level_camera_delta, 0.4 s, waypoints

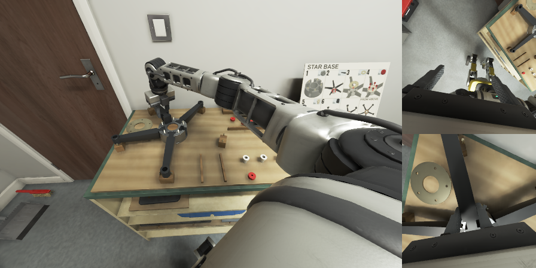R -180 360 531, -11 98 14, 78 0 63, 33. L -342 -35 -27, 0 100 0, 79 0 62, 110. Base. Head -38 43. Camera 450, 0 68 73, 100 0 0

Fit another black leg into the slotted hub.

R500509500500500500490 L500500500 B500500500
